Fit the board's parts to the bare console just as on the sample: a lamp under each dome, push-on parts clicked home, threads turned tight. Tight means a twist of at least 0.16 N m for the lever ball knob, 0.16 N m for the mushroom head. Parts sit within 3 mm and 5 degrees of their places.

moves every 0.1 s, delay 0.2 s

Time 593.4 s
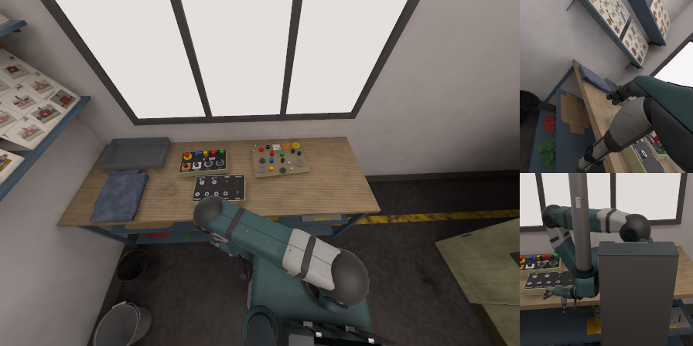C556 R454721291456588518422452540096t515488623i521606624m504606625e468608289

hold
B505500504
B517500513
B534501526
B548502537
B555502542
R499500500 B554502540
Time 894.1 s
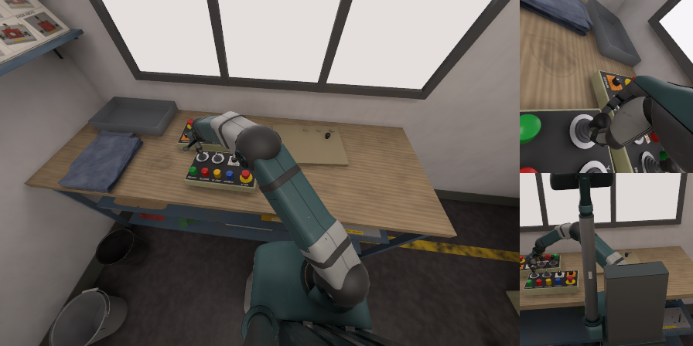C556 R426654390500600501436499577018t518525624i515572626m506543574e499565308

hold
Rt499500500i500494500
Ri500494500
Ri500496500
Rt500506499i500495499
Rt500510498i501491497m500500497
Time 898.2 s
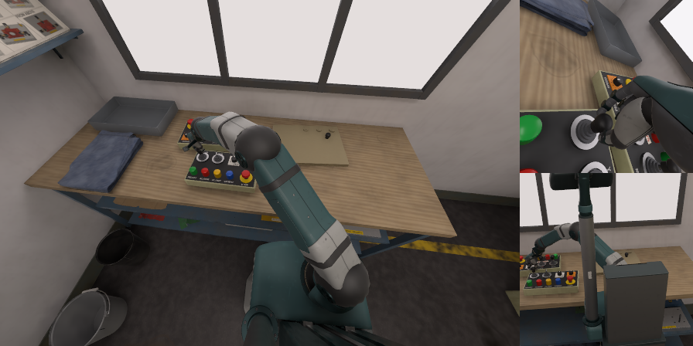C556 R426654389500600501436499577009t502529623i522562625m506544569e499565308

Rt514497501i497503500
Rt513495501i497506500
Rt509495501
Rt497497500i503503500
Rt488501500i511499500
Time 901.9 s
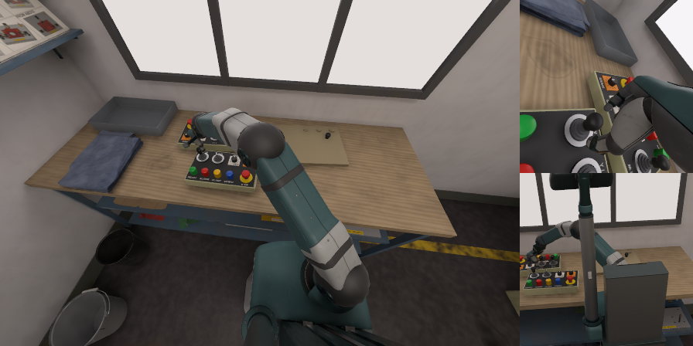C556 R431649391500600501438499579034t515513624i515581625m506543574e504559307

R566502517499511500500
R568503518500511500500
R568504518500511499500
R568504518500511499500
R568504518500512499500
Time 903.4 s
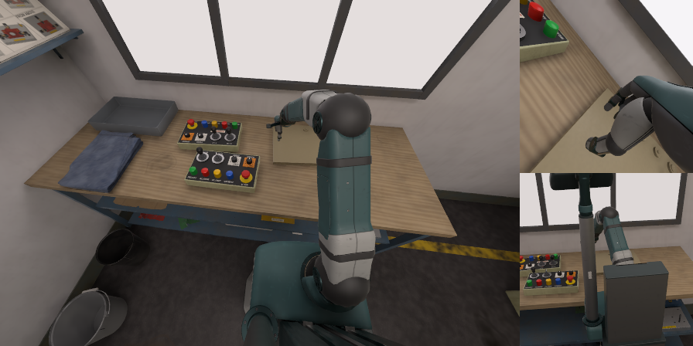C556 R531652416499600500494500600035t515512624i515581625m506544574e542552314

R569504517500511500500
R569504517500511500500
R569504517500511500500
R568503517501510500500
R568503517501510499500
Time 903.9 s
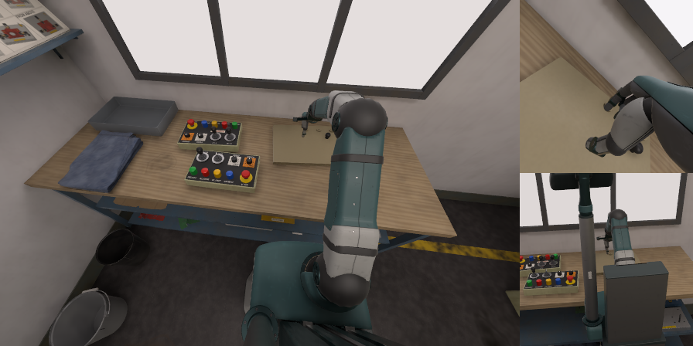C556 R562654424500600499512501599035t515512624i515581625m506544574e553558319

R562505515500508499500
R553508512500507500500
R538512508501505500500
R524516505501503500500
R511514502
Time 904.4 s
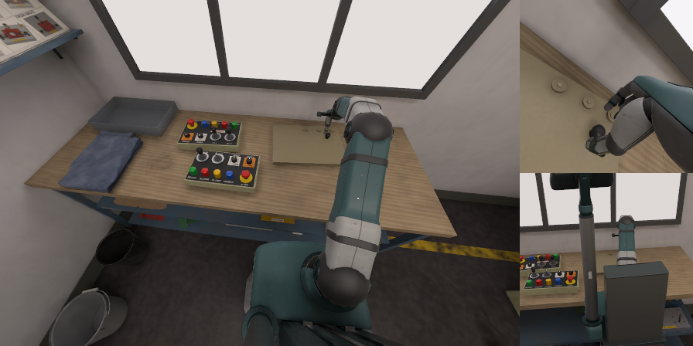C556 R593657432500600499528501596035t515512624i515581625m506544574e566571325

R504507501
hold
R500499500500500500500
hold
Rt500503500i500498500
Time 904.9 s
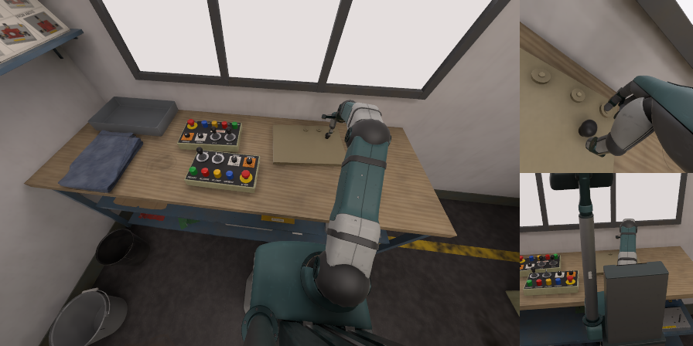C556 R600662433500600500531500595035t515512624i515581625m506544574e569576327

R500507499t500506500i500495500
R500516499i500495500
R500521500i500495500
R500520501t500504500i500495500
R500514500i500495500
R500509499t500503500i500495500
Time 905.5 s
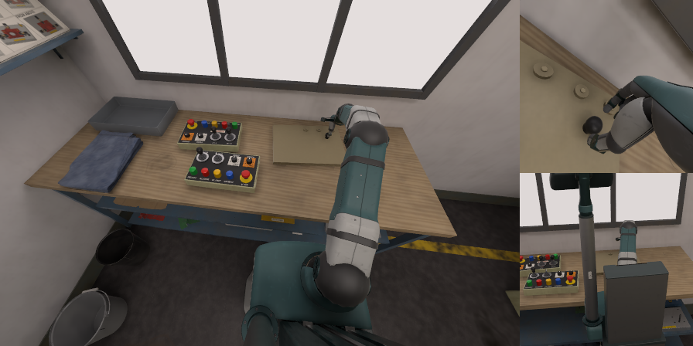C556 R600668433500600499531501595027t515518624i515576625m506544574e570580328

Rt500503500i500495500
Rt500503500i500495500
Rt500504500i500495500
Ri500495500
R500500500t500504500i500495500
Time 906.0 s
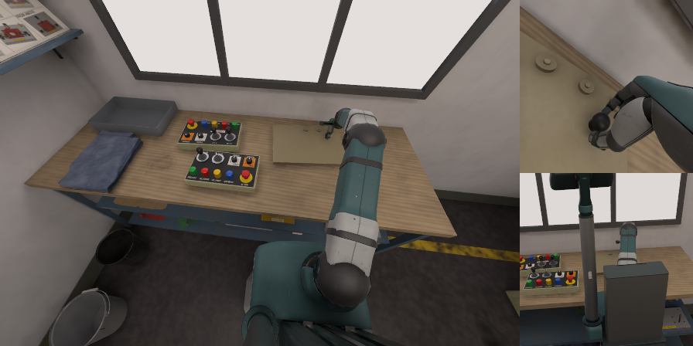C556 R600671433500600499531501595019t515522624i515568625m506544574e570581329

Rt500499500i500499500
Rt500505499i501494498m500500499
Rt501511498i502489497m500500497
Rt501515497i502487496
Rm500500497
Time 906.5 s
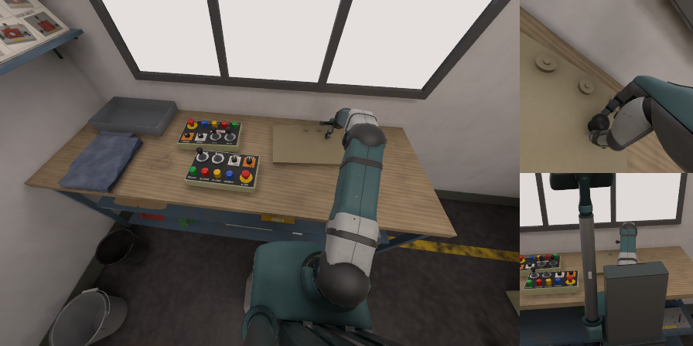C556 R600671433500600499531501595016t515523624i515565625m506544574e570581329

Rt501515497i501486496m500500497
R497494499m500500497
R492486498500499500500m500500497
R481482495500497500500m500500497
R468484490500496500500
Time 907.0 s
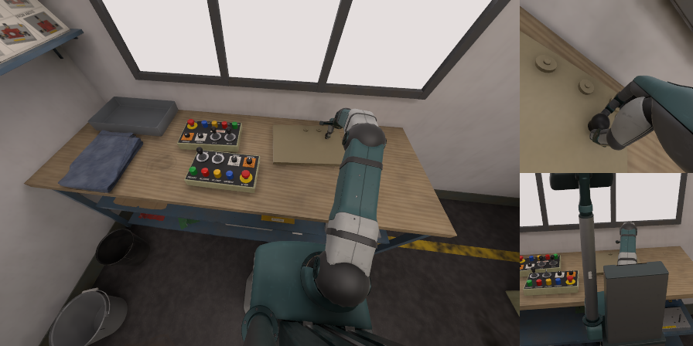C556 R599670433500600499531501595014t515525624i515564625m506544569e570580328

R454487486500494500500m500500497
R443489482500492500500
R438490481500491500500m500500497
R436490481500490500500
R435490481499490500500
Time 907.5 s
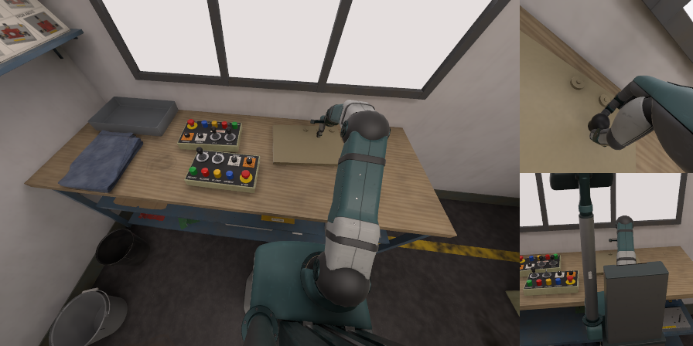C556 R581663427500600500522500597014t515525624i515564625m507544565e561566324

R435490481499490500500
R435490481499490500500
R435491481499489500500
R435491481500489500500
R434490481500489500500
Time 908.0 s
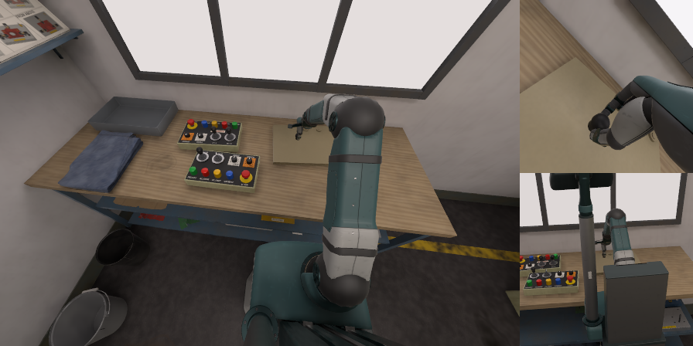C556 R546657417500600500502500600014t515525624i515564625m507544563e545553315

R434490480499489500500
R434491480499488500500
R435490481500488500500
R435490480500488501500
R435490480500488501500
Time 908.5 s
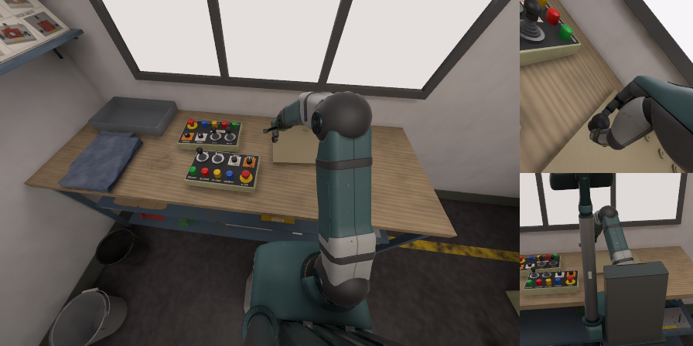C556 R513652407501600500481500598014t515525624i515564625m507544563e533547309

R434491480500488500500
R434491480500488500500
R435490480499489500500
R435490480499489501500
R435491480500489501500
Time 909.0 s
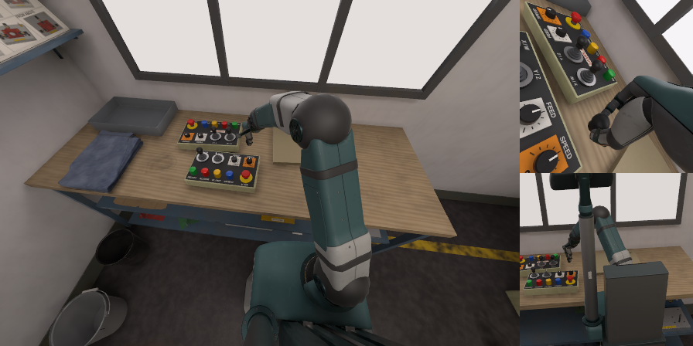C556 R483648398501600500463500593014t515525624i515564625m507544563e525546305

R440494481500489500500
R448497483500491500500
R462504488500494501500
R476512492500496501500
R488511495
